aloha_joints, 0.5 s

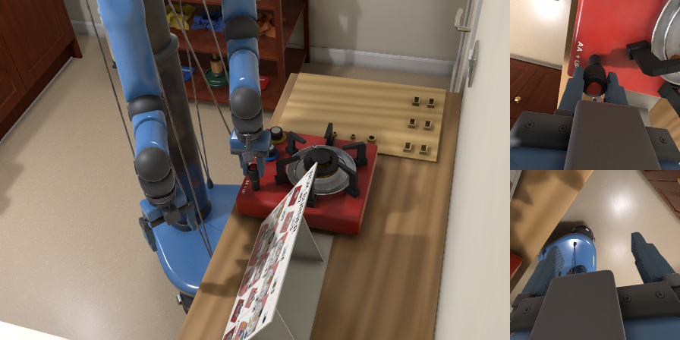R joints 40 11 103 0 -111 -20, 402 -487 146, 4 -3 -100, -34 -94 2, 94. L joints -50 34 66 0 -100 165, 434 -209 137, 0 0 -100, 91 42 0, 31. Torso joints 838. Base. Camera 1166 -1031 1259, -46 52 -71, 80 60 -8
[-0.877, 0.594, 1.153, -0.003, -1.748, 2.880, 0.33, 0.699, 0.190, 1.804, -0.002, -1.942, -0.354, 1.00, 0.838, 0.000, 0.000, 0.000]

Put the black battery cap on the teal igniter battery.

[-0.876, 0.597, 1.080, -0.003, -1.678, 2.880, 0.00, 0.699, 0.193, 1.799, -0.002, -1.941, -0.353, 1.00, 0.838, 0.000, 0.000, 0.000]
